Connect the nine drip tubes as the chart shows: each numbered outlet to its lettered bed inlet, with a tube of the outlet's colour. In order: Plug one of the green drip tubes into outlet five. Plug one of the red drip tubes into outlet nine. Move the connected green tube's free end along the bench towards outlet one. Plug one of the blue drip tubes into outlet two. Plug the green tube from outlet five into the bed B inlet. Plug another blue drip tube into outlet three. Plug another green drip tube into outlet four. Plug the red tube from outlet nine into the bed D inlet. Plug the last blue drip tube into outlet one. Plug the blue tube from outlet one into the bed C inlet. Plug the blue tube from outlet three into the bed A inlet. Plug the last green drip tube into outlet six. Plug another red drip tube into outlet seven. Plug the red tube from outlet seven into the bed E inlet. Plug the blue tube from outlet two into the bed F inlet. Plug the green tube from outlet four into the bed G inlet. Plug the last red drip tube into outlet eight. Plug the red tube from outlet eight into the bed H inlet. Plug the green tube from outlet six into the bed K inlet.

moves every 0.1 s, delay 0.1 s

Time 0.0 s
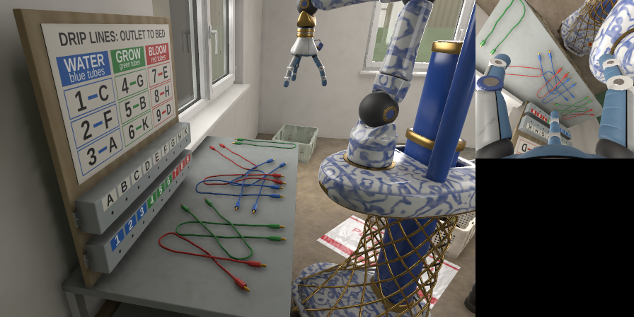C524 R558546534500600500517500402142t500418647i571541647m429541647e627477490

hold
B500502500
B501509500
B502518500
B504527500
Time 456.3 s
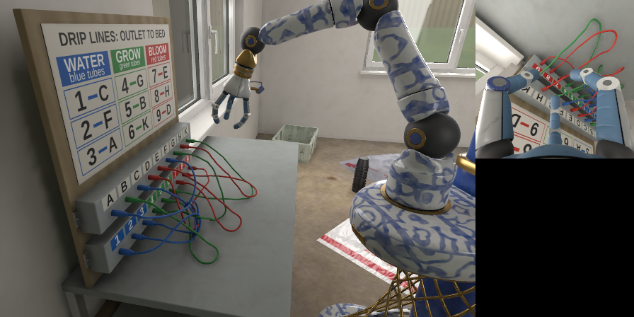C524 R497567486475597506505508400058t500463646i532519646m469518646e590488459

R553488490496500484500m499500500
R548489490497500486500
R540491492497500490500
R530494494498500493500
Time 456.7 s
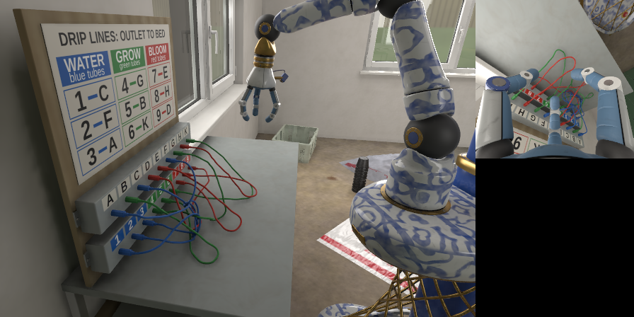C524 R519563481494600502506502400059t500463646i533519646m468519646e598482451

R520496496499499495500
R510498498
R504499500499500499500
hold
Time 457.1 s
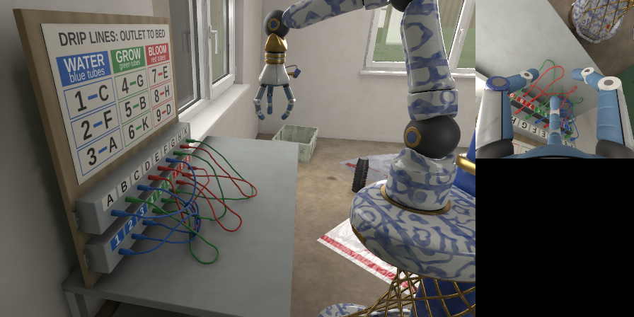C524 R527561479500600500507500400059t500463646i533519646m468519646e600480448

hold
hold
hold
hold
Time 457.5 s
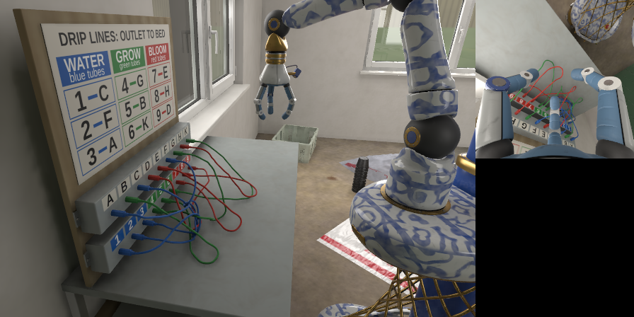C524 R527561479500600500507500400059t500463646i533519646m468519646e600480448

hold
hold
hold
hold
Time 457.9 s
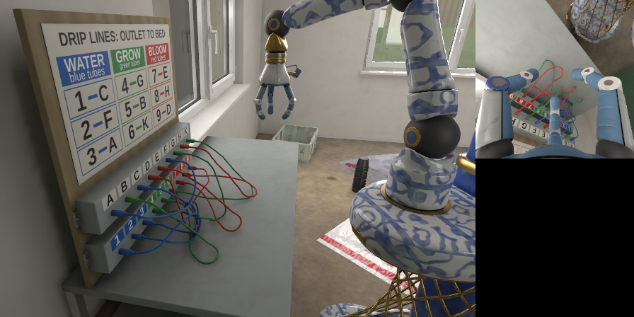C524 R527561480500600500507500400059t500463646i533519646m468519646e600480448

hold
hold
hold
hold
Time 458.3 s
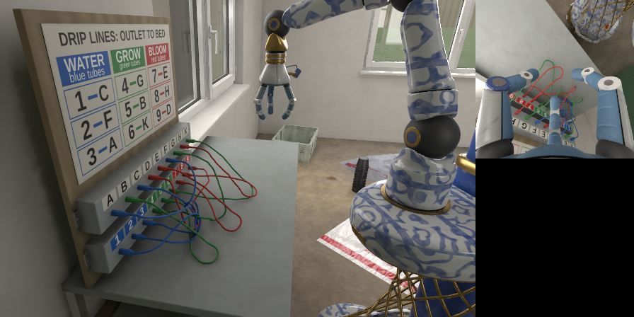C524 R527561480500600500507500400059t500463646i533519646m468519646e600480448

done
